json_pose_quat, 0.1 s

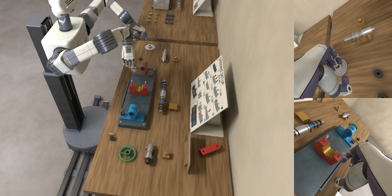R 433 -33 187, 0 0 -100, 25 -97 0, 25, tips 15 19 124, 15 75 126, 6 43 74, -10 40 66, -22 39 60. L 430 341 132, 0 0 -100, -94 -34 0, 19, tips 17 -23 107, 17 -71 108, 6 -43 75, -10 -40 66, -21 -39 59. Base. Camera 689 -1155 1145, -9 67 -74, 99 14 0
{"right": {"position": [0.433, -0.033, 0.187], "rotation": [0.001, -0.992, -0.128, 0.000], "gripper": 0.025, "thumb": [0.015, 0.019, 0.124], "index": [0.015, 0.075, 0.126], "middle": [0.006, 0.043, 0.074], "ring": [-0.010, 0.040, 0.066], "little": [-0.022, 0.039, 0.060]}, "left": {"position": [0.430, 0.341, 0.132], "rotation": [0.002, 0.819, -0.573, 0.000], "gripper": 0.019, "thumb": [0.017, -0.023, 0.107], "index": [0.017, -0.071, 0.108], "middle": [0.006, -0.043, 0.075], "ring": [-0.010, -0.040, 0.066], "little": [-0.021, -0.039, 0.059]}, "base": [0.000, 0.000, 0.000]}

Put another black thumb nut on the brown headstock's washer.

{"right": {"position": [0.433, -0.031, 0.187], "rotation": [-0.001, -0.992, -0.128, 0.000], "thumb": [0.014, 0.019, 0.124], "index": [0.014, 0.075, 0.126], "middle": [0.006, 0.043, 0.073], "ring": [-0.010, 0.040, 0.065], "little": [-0.021, 0.039, 0.060]}, "left": {"position": [0.430, 0.342, 0.131], "rotation": [0.003, 0.819, -0.573, 0.001], "middle": [0.006, -0.043, 0.074], "ring": [-0.010, -0.040, 0.065]}, "base": [0.000, 0.057, 0.000]}
